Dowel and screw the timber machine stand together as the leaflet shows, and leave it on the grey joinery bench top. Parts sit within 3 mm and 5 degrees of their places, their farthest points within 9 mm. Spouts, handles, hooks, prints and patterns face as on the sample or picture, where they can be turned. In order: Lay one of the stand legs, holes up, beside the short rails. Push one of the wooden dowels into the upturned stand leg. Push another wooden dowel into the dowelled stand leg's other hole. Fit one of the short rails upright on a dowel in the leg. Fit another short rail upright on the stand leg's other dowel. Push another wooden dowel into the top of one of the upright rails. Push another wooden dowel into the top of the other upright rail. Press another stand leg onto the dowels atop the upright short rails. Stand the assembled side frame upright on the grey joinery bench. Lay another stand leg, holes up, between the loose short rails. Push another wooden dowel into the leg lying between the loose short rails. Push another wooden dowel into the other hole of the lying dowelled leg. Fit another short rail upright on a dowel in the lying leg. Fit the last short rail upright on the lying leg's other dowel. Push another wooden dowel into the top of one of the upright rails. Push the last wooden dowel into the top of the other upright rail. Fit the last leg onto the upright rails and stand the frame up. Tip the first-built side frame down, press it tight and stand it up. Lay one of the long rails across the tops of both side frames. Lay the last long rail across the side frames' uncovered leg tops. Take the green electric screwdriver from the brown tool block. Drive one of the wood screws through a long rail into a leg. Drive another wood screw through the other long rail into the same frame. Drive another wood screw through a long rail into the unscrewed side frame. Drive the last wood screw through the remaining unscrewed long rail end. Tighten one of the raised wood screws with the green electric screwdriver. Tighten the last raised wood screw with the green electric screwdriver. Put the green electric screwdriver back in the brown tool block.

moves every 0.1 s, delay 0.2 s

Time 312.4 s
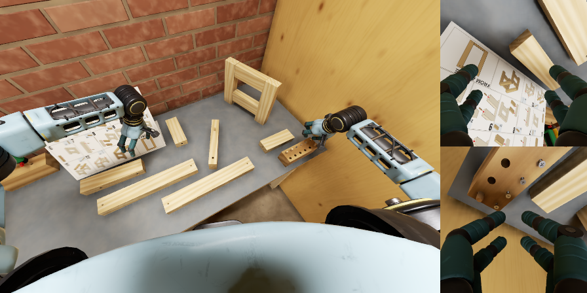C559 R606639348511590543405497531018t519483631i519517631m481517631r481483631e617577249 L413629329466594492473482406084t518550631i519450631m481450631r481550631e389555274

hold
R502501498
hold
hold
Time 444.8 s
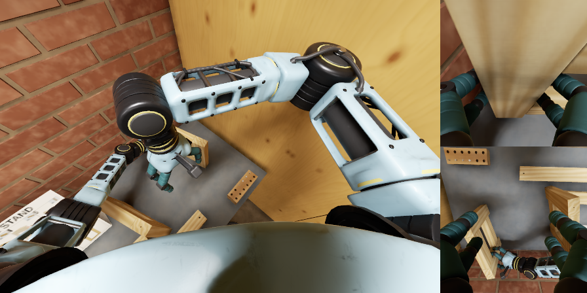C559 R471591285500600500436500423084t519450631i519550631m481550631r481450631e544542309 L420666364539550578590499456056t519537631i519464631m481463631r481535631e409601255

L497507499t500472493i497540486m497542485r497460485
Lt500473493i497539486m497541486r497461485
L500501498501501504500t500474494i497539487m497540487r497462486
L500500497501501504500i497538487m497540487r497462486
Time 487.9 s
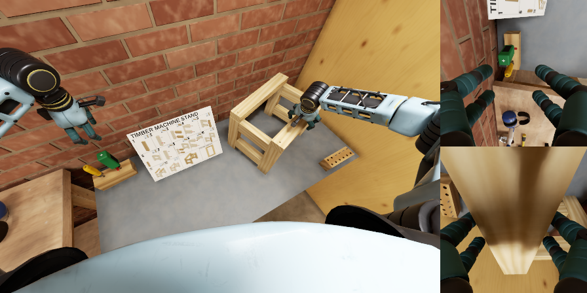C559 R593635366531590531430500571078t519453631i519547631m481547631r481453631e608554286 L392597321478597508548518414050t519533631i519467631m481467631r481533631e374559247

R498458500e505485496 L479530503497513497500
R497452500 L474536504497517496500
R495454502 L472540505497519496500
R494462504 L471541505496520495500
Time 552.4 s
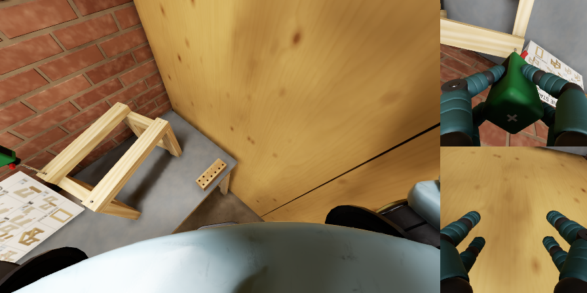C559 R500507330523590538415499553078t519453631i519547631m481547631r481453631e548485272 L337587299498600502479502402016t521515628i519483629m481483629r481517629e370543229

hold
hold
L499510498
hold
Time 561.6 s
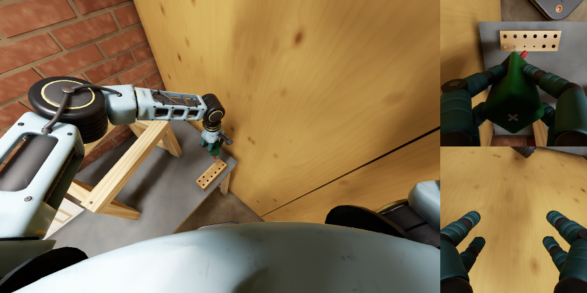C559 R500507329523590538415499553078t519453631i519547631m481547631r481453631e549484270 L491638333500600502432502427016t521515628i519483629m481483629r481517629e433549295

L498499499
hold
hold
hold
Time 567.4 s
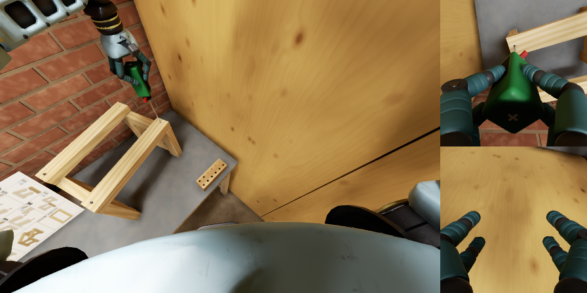C559 R500507329523590538415499553078t519453631i519547631m481547631r481453631e549484270 L431576359500600502433501426016t521515628i519483629m481483629r481517629e408526284

L499513499e500503500
L499510499501500500500
L501508498
L502508498
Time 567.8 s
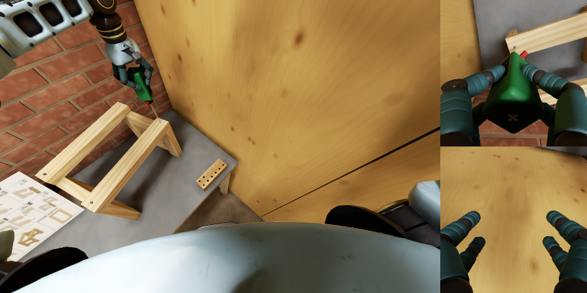C559 R500507329523590538415499553078t519453631i519547631m481547631r481453631e549484270 L430581359500600502433501426016t521515628i519483629m481483629r481517629e407528284

L503508497
hold
L501509499
hold
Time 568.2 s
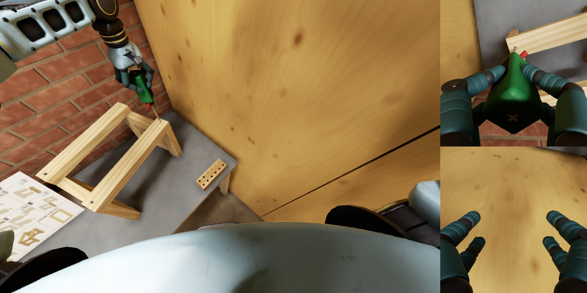C559 R500507329523590538415499553078t519453631i519547631m481547631r481453631e549484271 L430583359500600503433502426016t521515628i519483629m481484629r481517629e406528285

hold
hold
hold
hold
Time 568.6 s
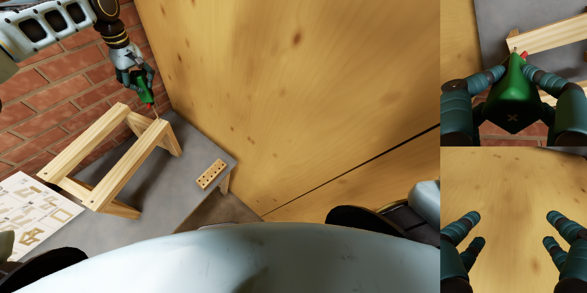C559 R500507330523590538415499553078t519453631i519547631m481547631r481453631e549485272 L430583360500600504433503426016t521515628i519483629m481484629r481517629e406529285

hold
hold
hold
L500508500
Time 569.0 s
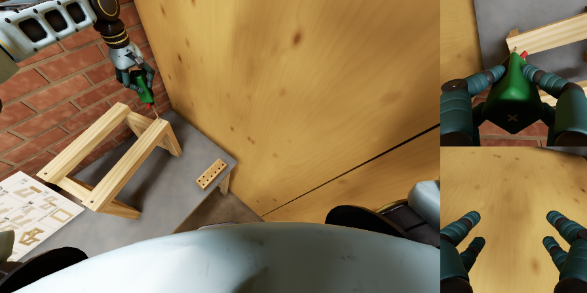C559 R500507330523590538415499553078t519453631i519547631m481547631r481453631e549485272 L430583360500600504433503426016t521515628i519483629m481484629r481517629e406529285

L500502500
L500497500
L500496499
L500496498
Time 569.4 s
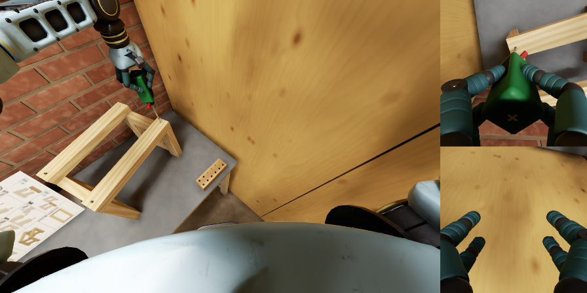C559 R500507330523590538415499553078t519453631i519547631m481547631r481453631e549485272 L430583360500600503433502426016t521515628i519483629m481484629r481517629e407529286

hold
hold
hold
hold
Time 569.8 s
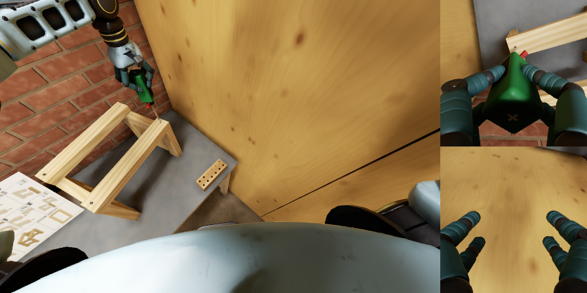C559 R500507329523590538415499553078t519453631i519547631m481547631r481453631e550484270 L431582359500600502433502426016t521515628i519483629m481483629r481517629e407528284

hold
hold
L501499499
L501498499
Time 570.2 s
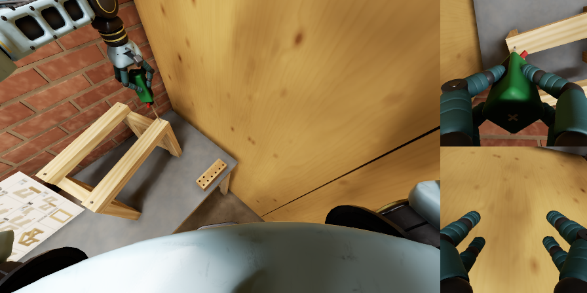C559 R500507329523590538415499553078t519453631i519547631m481547631r481453631e549484271 L431582359500600503433502426016t521515628i519483629m481483629r481517629e407528284

hold
hold
hold
hold
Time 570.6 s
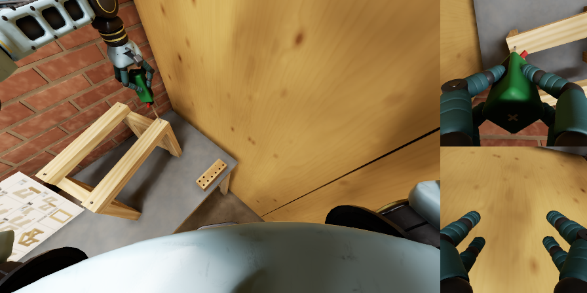C559 R500507329523590538415499553078t519453631i519547631m481547631r481453631e549484270 L430582359500600502433502426016t521515628i519483629m481483629r481517629e407528284

hold
hold
L501499498
L501502497
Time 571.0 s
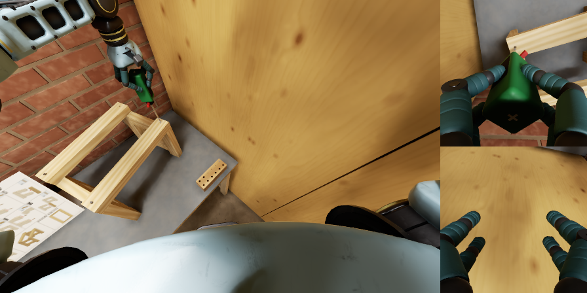C559 R500507329523590538415499553078t519453631i519547631m481547631r481453631e549484270 L430582359500600502433502426016t521515628i519483629m481483629r481517629e407528284

L501505497
L500505497
L499504497
L498505499
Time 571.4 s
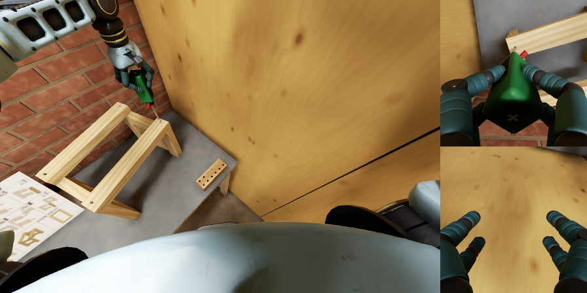C559 R500507329523590538415499553078t519453631i519547631m481547631r481453631e549484271 L430583359500600503433502426016t521515628i519483629m481483629r481517629e406528284

L499505501
L500504502
L501504502
L502505501
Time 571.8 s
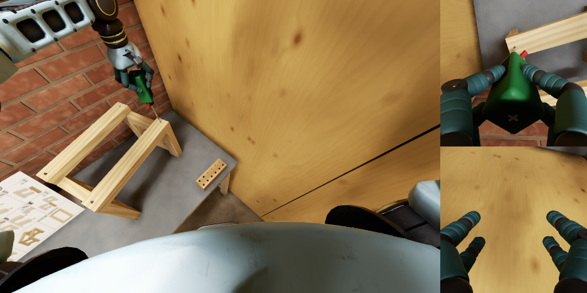C559 R500507329523590538415499553078t519453631i519547631m481547631r481453631e549485272 L430583360500600503433502426016t521515628i519483629m481484629r481517629e406529285

L502505501
L503504499
hold
L503504498
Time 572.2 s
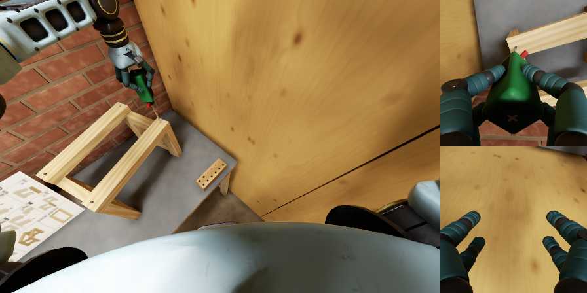C559 R500507329523590538415499553078t519453631i519547631m481547631r481453631e549485271 L430583360500600503433502426016t521515628i519483629m481483629r481517629e407529286

L502504498
L501504497
L500504496
hold
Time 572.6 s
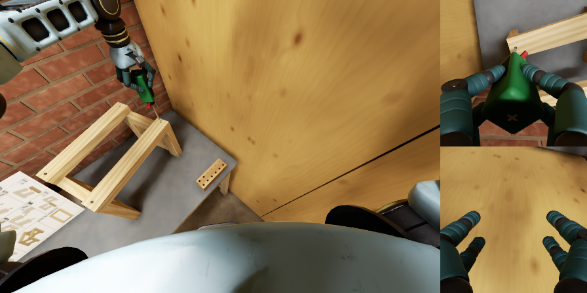C559 R500507329523590538415499553078t519453631i519547631m481547631r481453631e549485271 L431583360500600503433502426016t521515628i519483629m481483629r481517629e407529285

L499505497
L498505498
L497505498
L499506500
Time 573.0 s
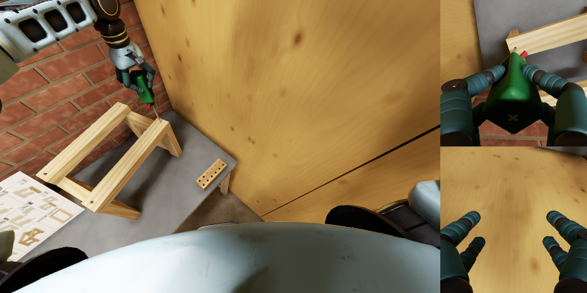C559 R500507329523590538415499553078t519453631i519547631m481547631r481453631e549485271 L431583359500600503433502426016t521515628i519483629m481484629r481517629e406529285

L500508501
L501509501
hold
hold
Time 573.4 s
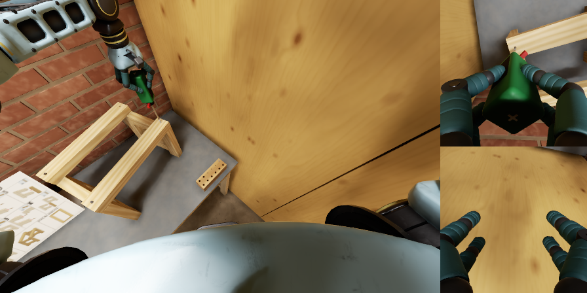C559 R500507329523590538415499553078t519453631i519547631m481547631r481453631e549485272 L430583359500600503433503426016t521515628i519483629m481484629r481517629e406529285

hold
hold
hold
hold
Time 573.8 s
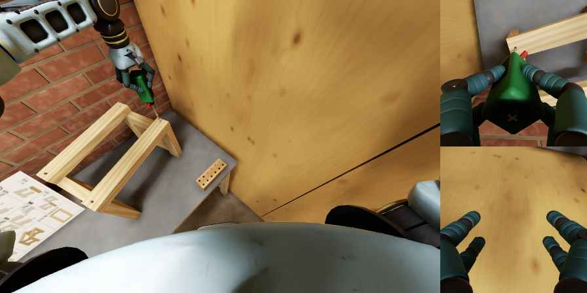C559 R500507330523590538415499553078t519453631i519547631m481547631r481453631e548485272 L430583360500600503433502426016t521515628i519483629m481484629r481517629e406529286

hold
L500503499
L500497499
L500496500
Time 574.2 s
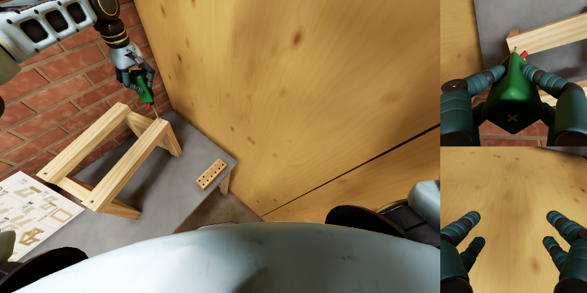C559 R500507330523590538415499553078t519453631i519547631m481547631r481453631e549485272 L430583360500600503433502426016t521515628i519483629m481484629r481517629e406529286

L500496499
hold
hold
hold
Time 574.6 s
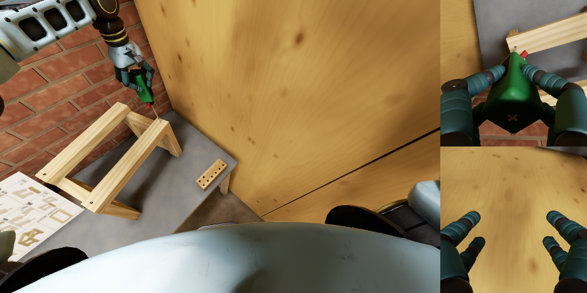C559 R500507329523590538415499553078t519453631i519547631m481547631r481453631e549484270 L431582359500600502433502426016t521515628i519483629m481483629r481517629e407529284

hold
hold
hold
L501500499
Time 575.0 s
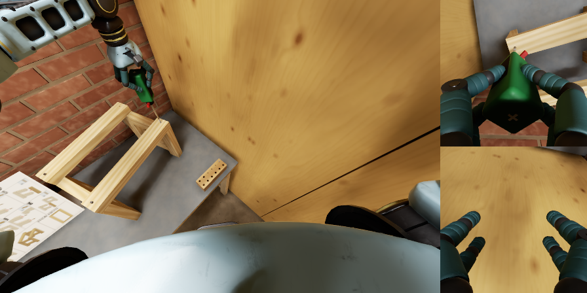C559 R500507329523590538415499553078t519453631i519547631m481547631r481453631e549484271 L431582359500600503433502426016t521515628i519483629m481483629r481517629e407529284

L501501498
L501503497
L502503497
hold
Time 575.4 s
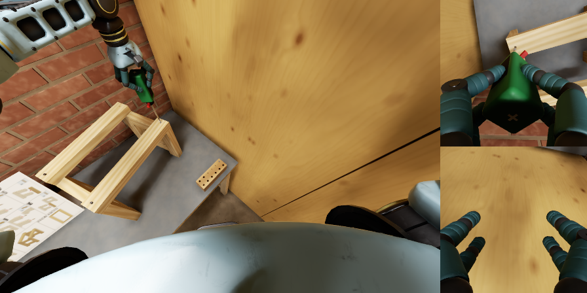C559 R500507329523590538415499553078t519453631i519547631m481547631r481453631e549484270 L431582359500600502433502426016t521515628i519483629m481483629r481517629e407529284

L501499499
L500497500
hold
hold
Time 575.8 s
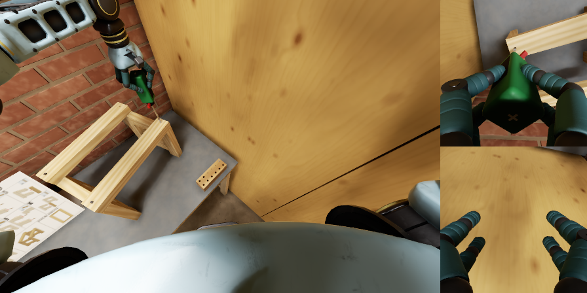C559 R500507329523590538415499553078t519453631i519547631m481547631r481453631e549485271 L431583359500600503433502426016t521515628i519483629m481484629r481517629e407529285

L500497498
L499497498
L498497497
L497498497
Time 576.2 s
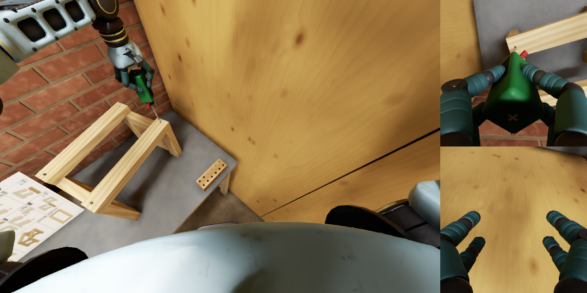C559 R500507329523590538415499553078t519453631i519547631m481547631r481453631e549484270 L430582359500600502433502426016t521515628i519483629m481483629r481517629e407529284

L499498500
L501498503
L502498500e507498504
L500498495500500501500e501496499
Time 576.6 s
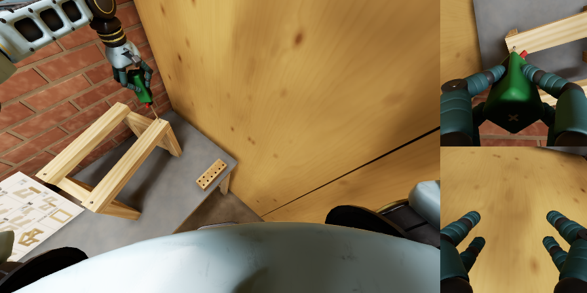C559 R500507329523590538415499553078t519453631i519547631m481547631r481453631e549484271 L429582359500600503433502426016t521515628i519483629m481483629r481517629e407529284

L500498495
L501498498
L503498499
L505498498
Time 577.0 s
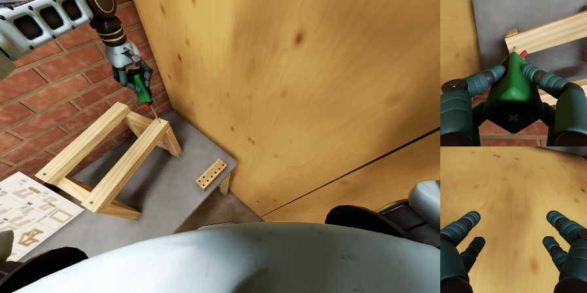C559 R500507329523590538415499553078t519453631i519547631m481547631r481453631e549484270 L429582359500600502433502426016t521515628i519483629m481484629r481517629e407528284

hold
hold
hold
hold
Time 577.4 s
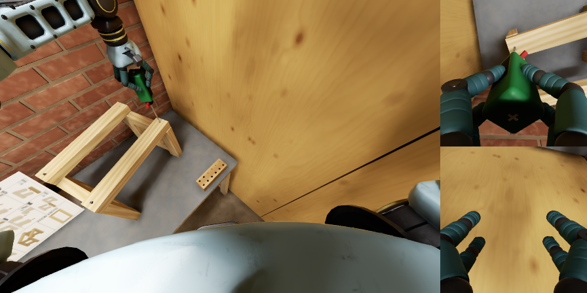C559 R500507329523590538415499553078t519453631i519547631m481547631r481453631e549484270 L430582359500600502433502426016t521515628i519483629m481483629r481517629e407528284

hold
hold
hold
L502498497
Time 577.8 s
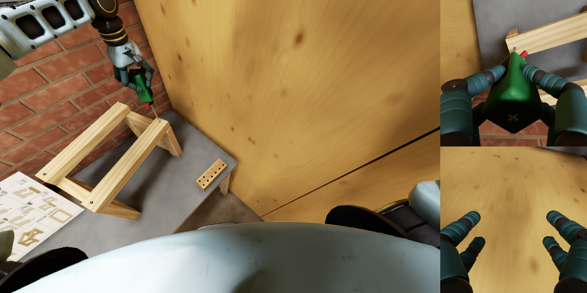C559 R500507329523590538415499553078t519453631i519547631m481547631r481453631e549484270 L430582359500600502433501426016t521515628i519483629m481483629r481517629e407528284

hold
hold
hold
L500498499
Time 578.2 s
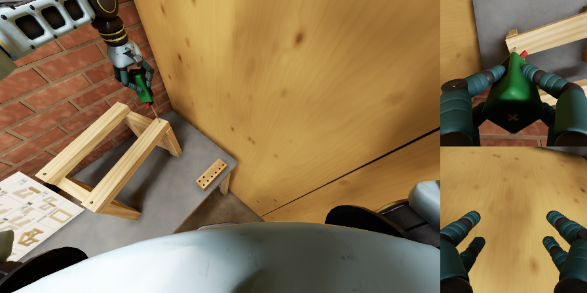C559 R500507329523590538415499553078t519453631i519547631m481547631r481453631e549484270 L430582359500600502433501426016t521515628i519483629m481483629r481517629e407528284

hold
hold
L502498497
L503498495
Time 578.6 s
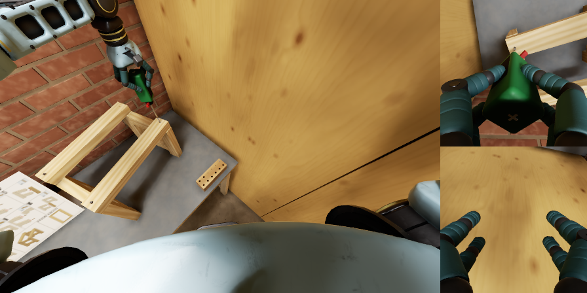C559 R500507329523590538415499553078t519453631i519547631m481547631r481453631e549484270 L430582359500600502433502426016t521515628i519483629m481483629r481517629e407528284

L503498494
L504498498
L504498501
L503498499
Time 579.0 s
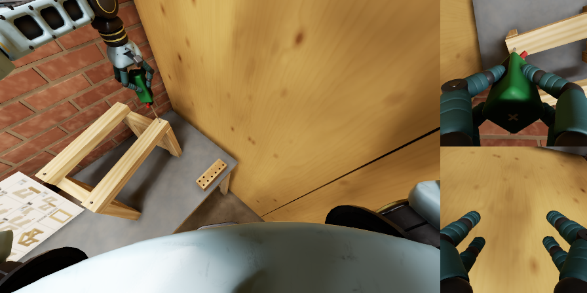C559 R500507329523590538415499553078t519453631i519547631m481547631r481453631e549484270 L431582358500600503433502426016t521515628i519483629m481484629r481517629e406527283

L501498495
L501498495
L501498498
L500498500
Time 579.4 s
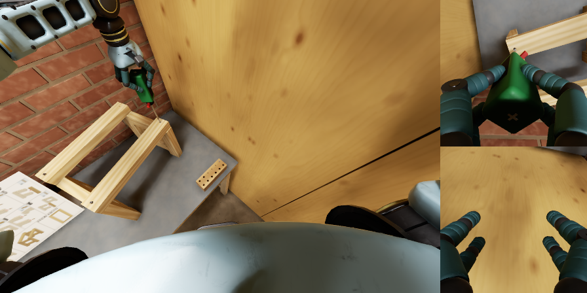C559 R500507329523590538415499553078t519453631i519547631m481547631r481453631e549484270 L431582358499600503433501426016t521515628i519483629m481484629r481517629e406527283

L500498501
L500498500
hold
hold
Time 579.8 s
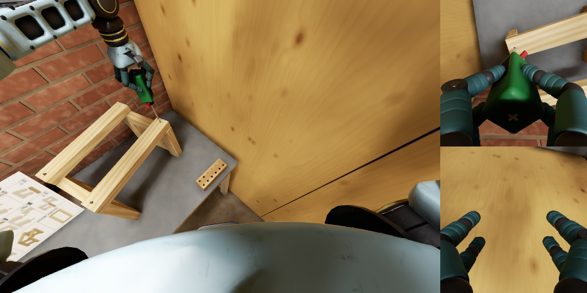C559 R500507329523590538415499553078t519453631i519547631m481547631r481453631e549484270 L431582359500600502433501426016t521515628i519483629m481483629r481517629e407528284

hold
L500498498
hold
L501500498
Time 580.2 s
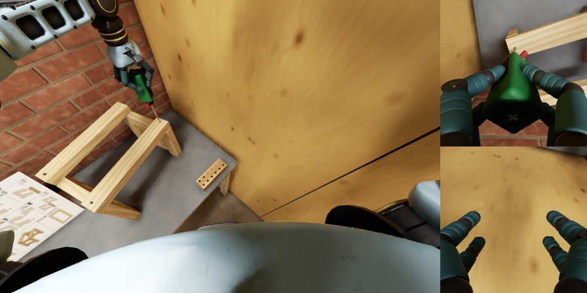C559 R500507329523590538415499553078t519453631i519547631m481547631r481453631e549484270 L430582359500600502433501426016t521515628i519483629m481483629r481517629e407528284

L501503498
L501503498
hold
L501499498
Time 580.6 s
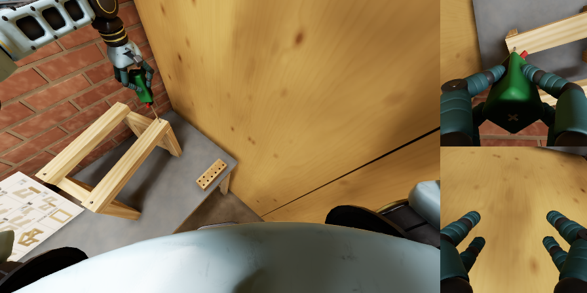C559 R500507329523590538415499553078t519453631i519547631m481547631r481453631e549484270 L430582359500600502433502426016t521515628i519483629m481483629r481517629e407528284

L501496499
L500496500
L499496500
L500500499
